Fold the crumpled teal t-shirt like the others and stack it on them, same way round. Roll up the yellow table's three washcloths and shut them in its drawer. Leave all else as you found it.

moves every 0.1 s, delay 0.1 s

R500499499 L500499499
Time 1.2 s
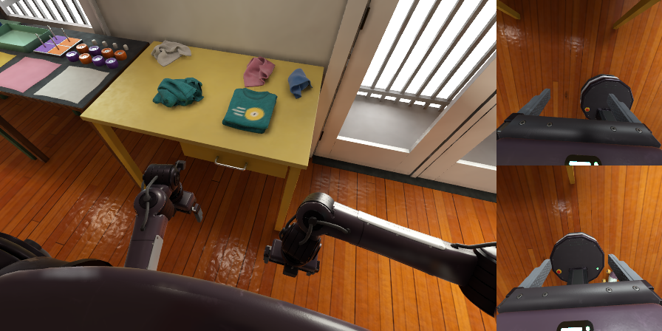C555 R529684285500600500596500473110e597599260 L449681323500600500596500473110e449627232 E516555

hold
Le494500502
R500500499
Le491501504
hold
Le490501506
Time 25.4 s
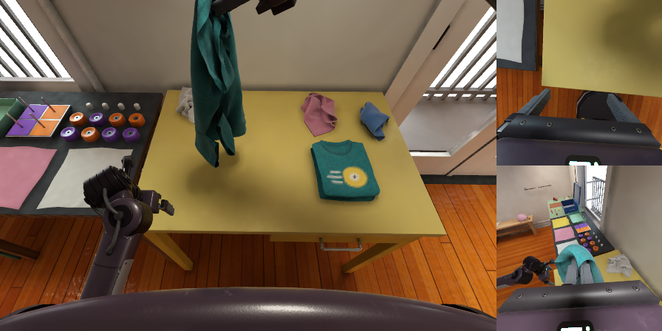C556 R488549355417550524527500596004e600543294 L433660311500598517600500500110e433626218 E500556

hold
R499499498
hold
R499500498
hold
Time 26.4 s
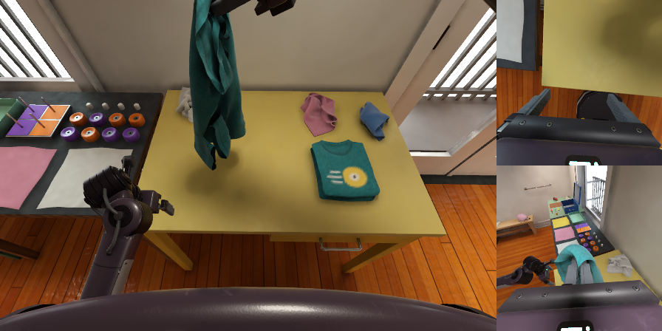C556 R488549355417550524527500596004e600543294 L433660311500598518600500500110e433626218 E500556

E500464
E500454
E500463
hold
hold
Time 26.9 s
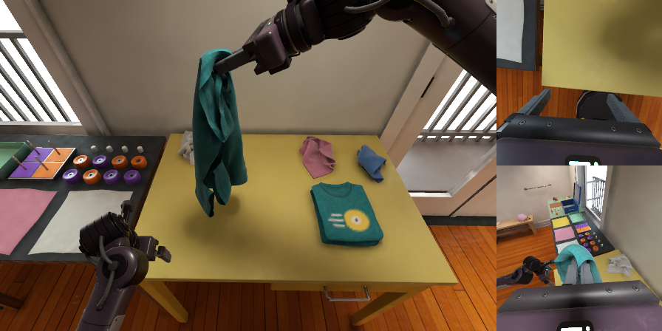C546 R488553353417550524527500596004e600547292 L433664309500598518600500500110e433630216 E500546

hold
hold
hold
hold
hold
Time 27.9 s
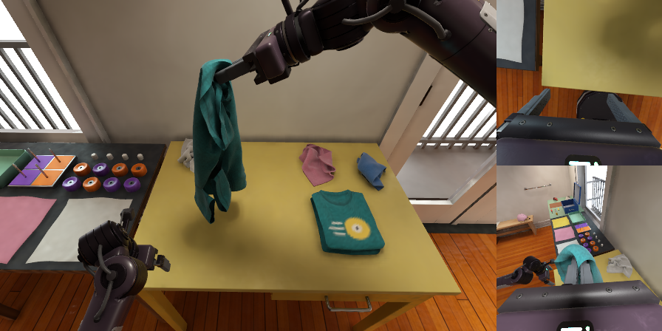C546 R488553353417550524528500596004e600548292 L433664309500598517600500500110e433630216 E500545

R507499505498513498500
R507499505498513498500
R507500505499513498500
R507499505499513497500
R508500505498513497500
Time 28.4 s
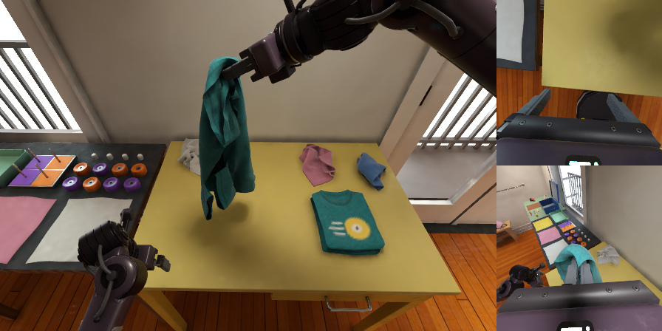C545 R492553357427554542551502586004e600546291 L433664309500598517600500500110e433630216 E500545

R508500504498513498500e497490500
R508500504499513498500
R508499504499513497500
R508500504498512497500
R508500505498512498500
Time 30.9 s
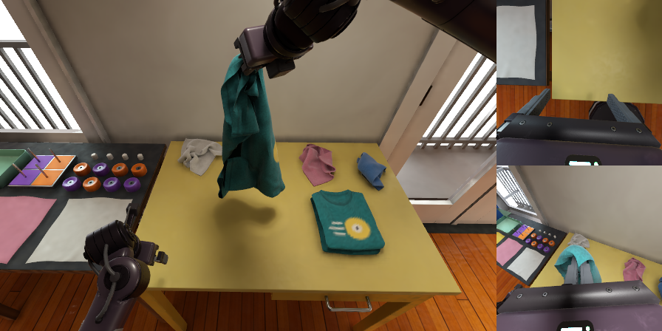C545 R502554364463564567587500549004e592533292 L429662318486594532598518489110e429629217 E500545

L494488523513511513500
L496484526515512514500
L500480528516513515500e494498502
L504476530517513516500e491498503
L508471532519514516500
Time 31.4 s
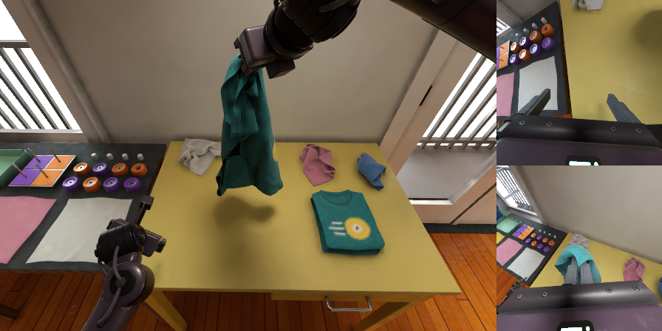C545 R502554364463564567587500549004e592533292 L428653334474575561584549477110e425628217 E500545

L515464533522516516500
L523455534525517515500
L534444536528519513500e483496512
L549428537533521509500e477494522
L564411534537525501500e470489535
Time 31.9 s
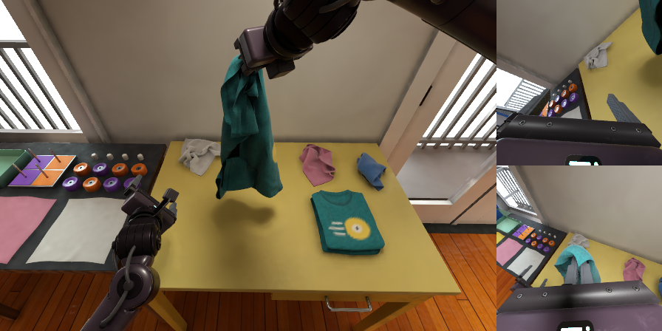C545 R502554364463564567587500549004e592533292 L444625354486528595561578485110e416626223 E500545

L570407525534528493500e465483543
R500499499 L566416512526529489500e466478545
L558428501518529488500e467474542
L551439492512529489500e469469539
L546449486507529491500e470465535
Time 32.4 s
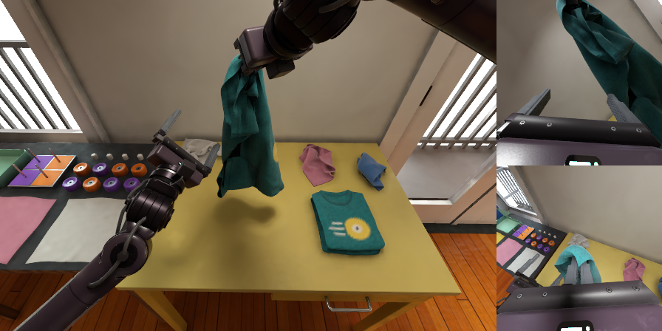C546 R502554363463564567587500549004e592533292 L475585360532484593568573489110e402617241 E500545

L540459482502528493500e472462531
L532470481497526496500e474460525
L524478480493524498500e476458520
L516485480490521500500e478458514
L508491482487518501500e481459508
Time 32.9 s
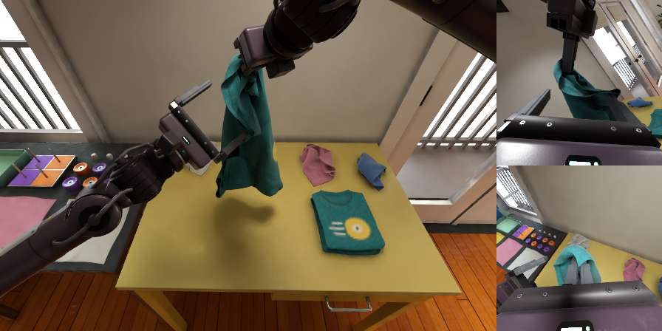C546 R502554363463564567587500549004e592532292 L494567350573483566559564451110e385592256 E500545

L500495484484515502500e483460503
L494498486483511503500e485463499
L489500488482507504500e487466495
L485501490481504503500e489470492
L481501491481502503500e491473490
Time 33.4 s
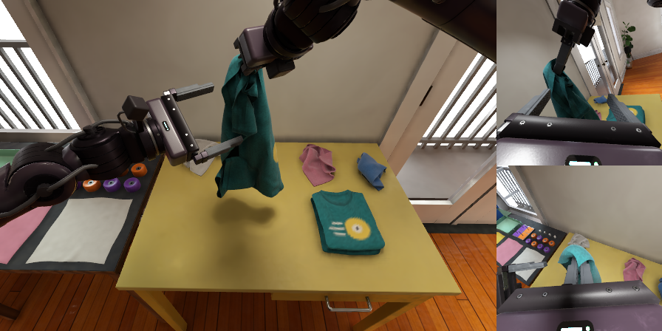C546 R502554363463564567587500549004e593533292 L489567344584507554546544423110e376572254 E500545

L479501492482500502500e492476488
L478500493483498501500e494480488
L478500494484497501500e495487487
L479499494485496500500e496488488
L481499494486495500500e496488489
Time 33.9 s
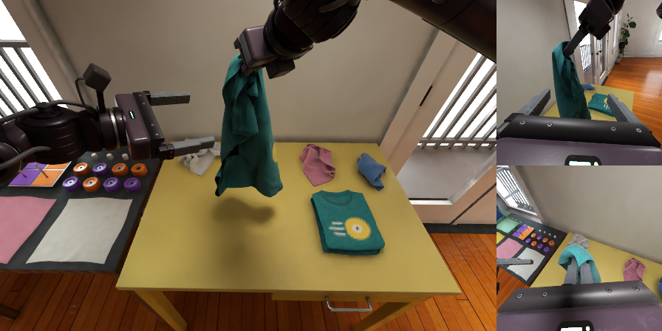C546 R502554363463564567587500549004e593533292 L477568340582525552549518415110e372561245 E500545

L483499494488496500500
L485498495490496499500
L488498495492496499500
L491499496494497499500
L494499497496498500500
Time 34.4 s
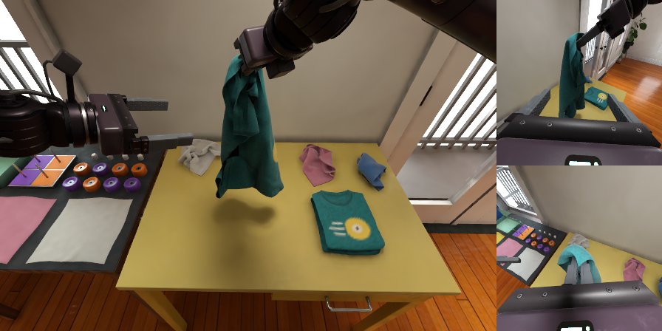C546 R502554363463564567587500549004e593533292 L468567338578533553555502417110e371557239 E500545

L497499498498499500500
hold
hold
hold
hold
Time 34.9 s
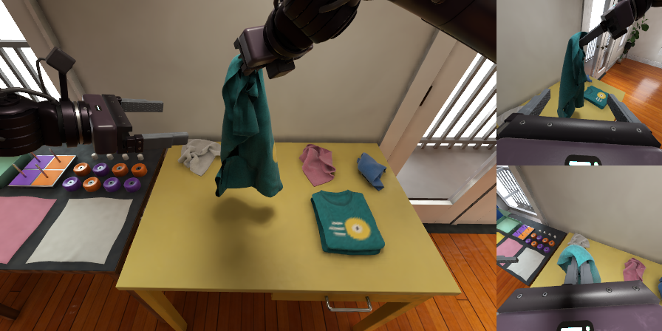C546 R502554363463564567587500549004e593533292 L467567338578534553556500417110e371557238 E500545

hold
L503499498
hold
hold
hold
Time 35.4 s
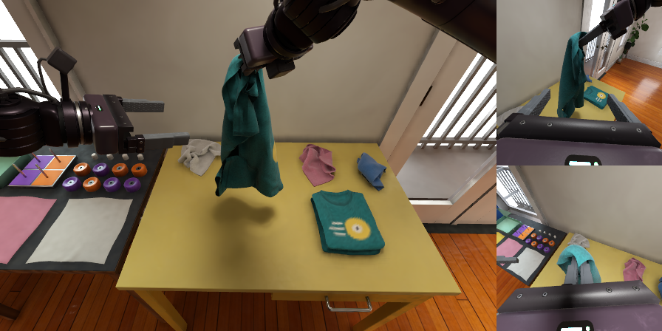C546 R502554363463564567587500549004e593533292 L468567338578534553556500417110e371557239 E500545

L507502503500504499487
L513506509501509498474
L515509512501511497500
L515509511501512497461
L515507510501511497500e508507527
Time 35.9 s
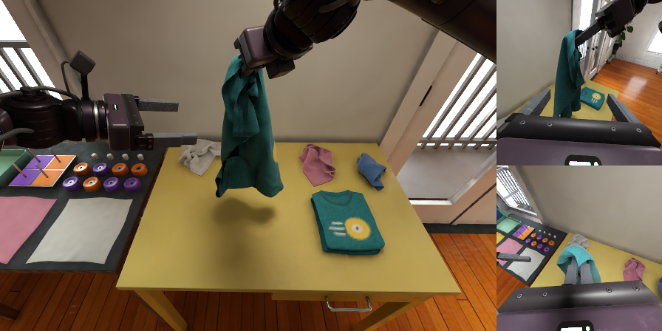C546 R502554364463564567587500549004e593533292 L474571343587530540542499409095e374561249 E500545

L515507509501511497463
L515507509502511498500
L515508510501511498479
L514508511501511497500
L514508511501511497487
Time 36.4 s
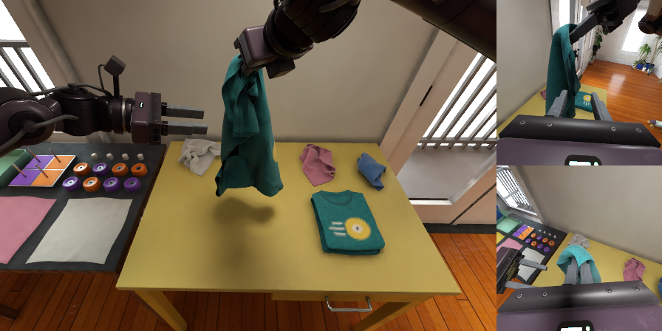C546 R502554363463564567587500549004e593532292 L481575349595525521521499402045e380565264 E500545

L514507510501511497500
L513507508501510498500
L508504504501506499500
L504500500
hold
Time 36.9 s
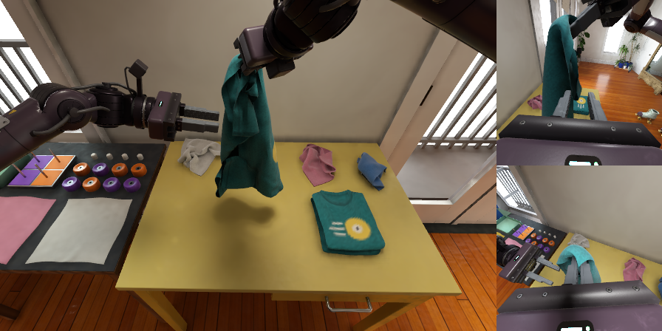C546 R502554363463564567587500549004e592532291 L486578353598521507507500400032e386566273 E500545

hold
L500499499
hold
L500500500
L500500500
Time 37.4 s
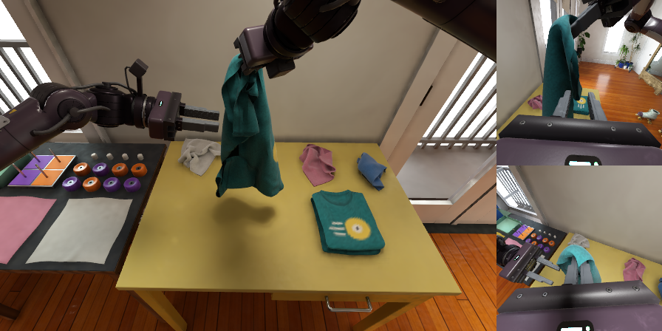C546 R502554363463564567587500549004e593532292 L486578353597521507507500400032e386566274 E500545

hold
hold
hold
hold
hold
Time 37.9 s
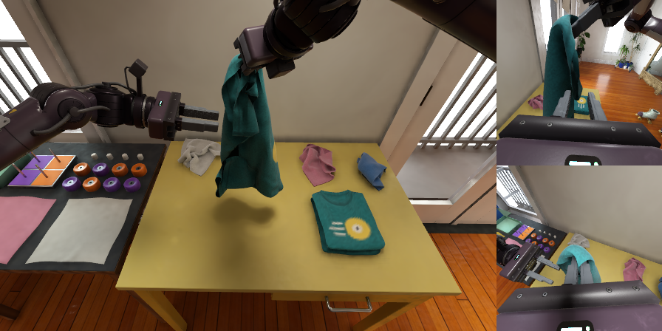C546 R502554363463564567587500549004e593532292 L486578354597521507508500400032e386566274 E500545

hold
hold
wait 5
L507500498
L513500497
L516500496
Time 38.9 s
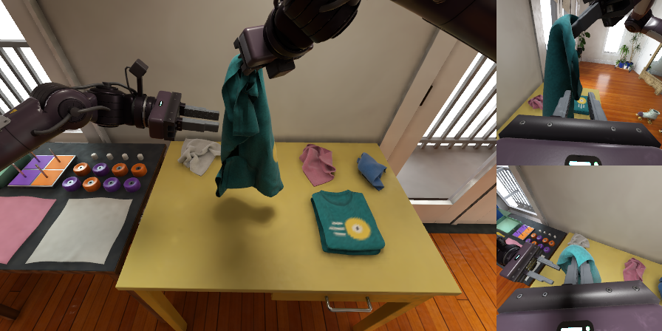C546 R502554363463564567587500549004e593532292 L486579354597521507508500400032e386567274 E500545

L516501495
L516501497
L516501498
L516501498
L515502498
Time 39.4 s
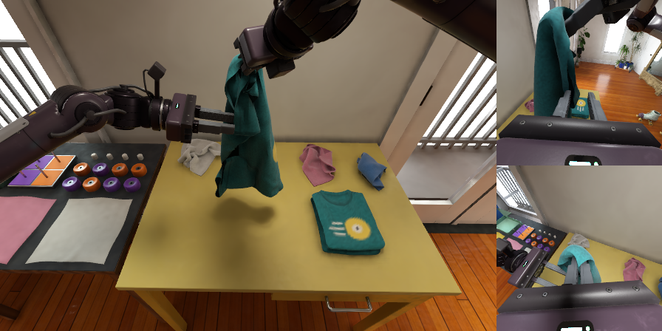C546 R502554363463564567587500549004e593532292 L496580353597521507507500400032e389569278 E500545

L516502499
L515501499500500500489
L509500500
L503500502500500500479
L500500503
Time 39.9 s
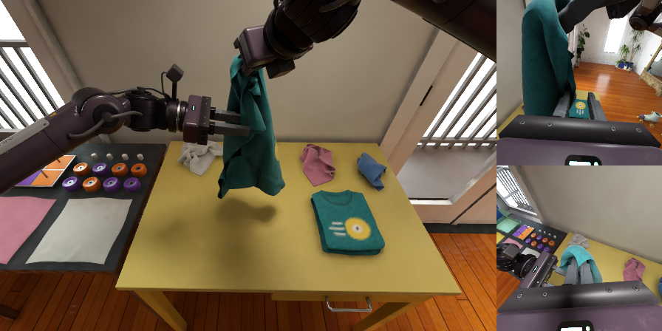C546 R502554363463564567587500549004e592532292 L502580353597521507507500400020e392570281 E500545

L500499502500500500488
L501499502
L501499502
L501499501
hold
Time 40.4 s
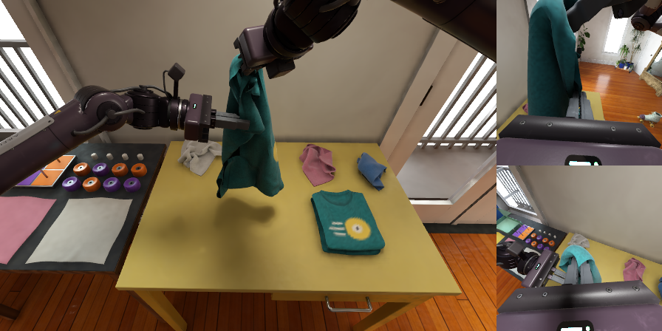C546 R502554363463564567587500549004e593532292 L502581355598521507507500400002e393569282 E500545

L500499499
hold
hold
hold
hold
hold
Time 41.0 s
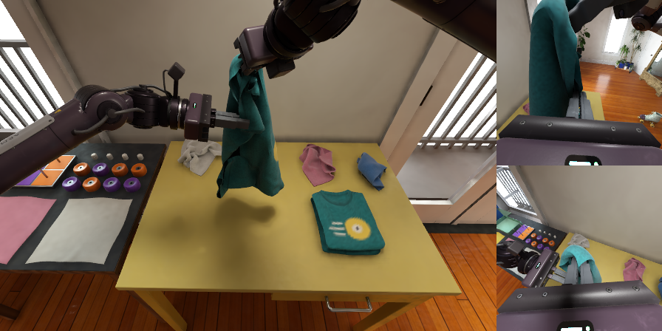C546 R502554363463564567587500549004e593532292 L502581355597521507507500400002e393569282 E500545

L501499497
hold
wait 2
L500500499
L499502498
L498504498
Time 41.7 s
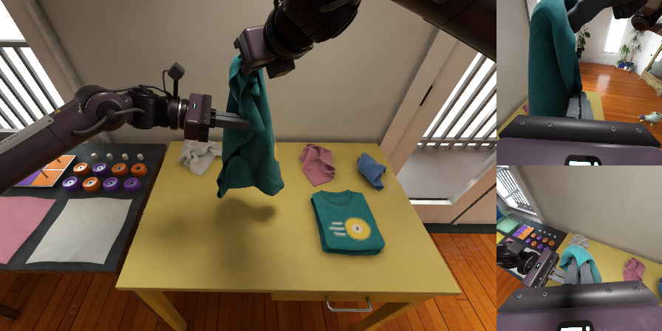C546 R502554363463564567587500549004e593532292 L502581355597521507507500400002e393570282 E500545

L498504498
L498504498
L498504498
L498504498
L498504498
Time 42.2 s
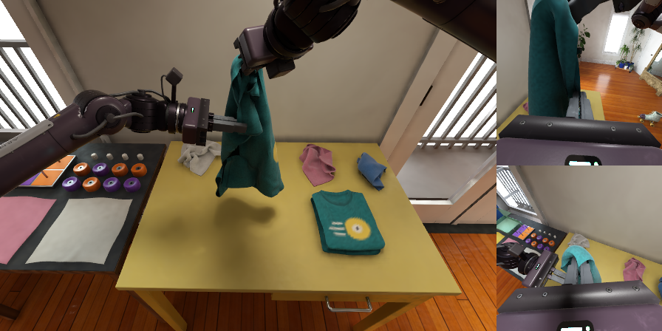C546 R502554363463564567587500549004e593532292 L500583355598521507507500400002e392570280 E500545

L498504498
L498504498
L497504498
L497504498e500498500
L498504498
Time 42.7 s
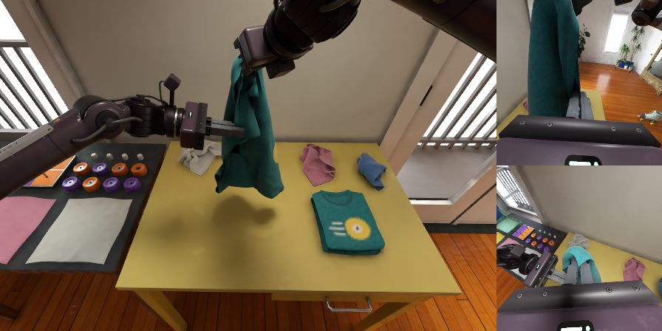C546 R502554363463564567587500549004e593532292 L499586355598521507507500400002e392571280 E500545

L498504498
L498504498
L498504498
L498504498
L498504498
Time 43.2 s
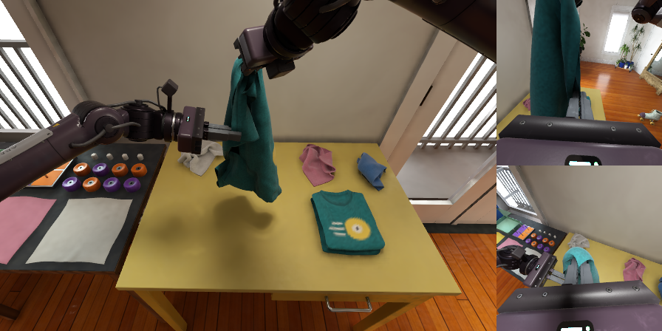C546 R502554363463564567587500549004e593532292 L497589354598521507507500400002e391571279 E500545

L498505498
L498505498
L498504498
L498504498
L498504498
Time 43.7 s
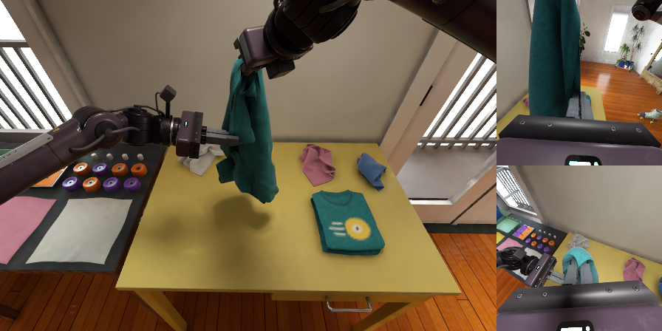C546 R502554363463564567587500549004e593532292 L496591354598521507507500400002e390572278 E500545

L498504498
L498503498
L499502498
hold
hold
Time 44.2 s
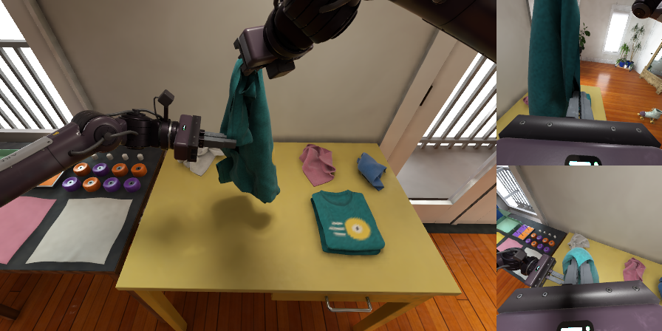C546 R502554363463564567587500549004e593532292 L494593354598521507507500400002e390572277 E500545

hold
hold
hold
hold
hold
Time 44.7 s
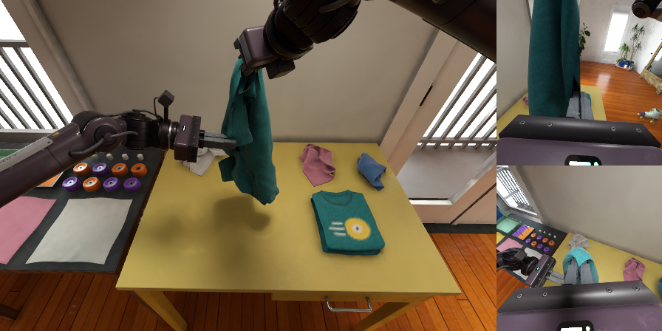C546 R502554363463564567587500549004e593532292 L494594354597521507507500400002e390572277 E500545

hold
hold
hold
hold
hold
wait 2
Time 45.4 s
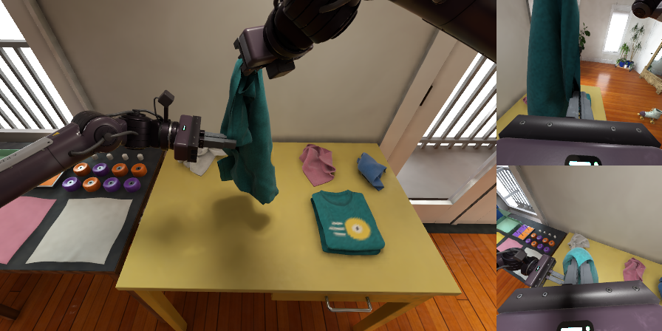C546 R502554363463564567587500549004e593532292 L494594354598521507507500400002e390572277 E500545

hold
hold
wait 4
R501499498499500499500
R501500499494500496500e487487501
R500500499490500494500e480477500
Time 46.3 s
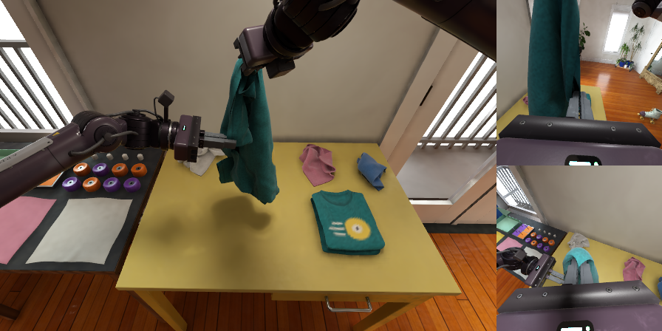C546 R502554363463566565587500549004e592532292 L494594354597521507507500400002e390572277 E500545

R500499499488501493500e476475499
R500499498488501493500e473476499
R501499498488500494500e472478498
R502499498488500494500e470479497
R502499498489500493500e466480497
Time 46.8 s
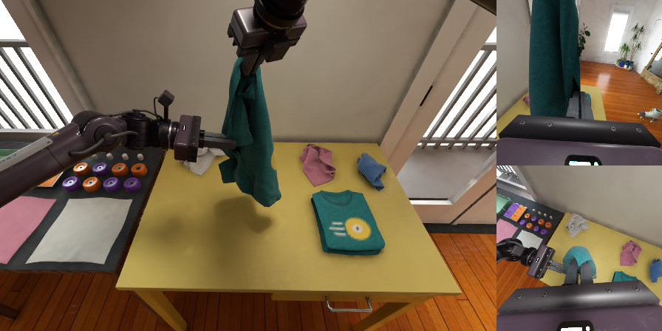C546 R502554363473584548587500549004e580519291 L494594354598521507507500400002e390572277 E500545

R502499498489500493500e461482497
R501499498488501493500e455485495
R501497498491501495500
R501494498496500497500
R502494498499500499500e486493495
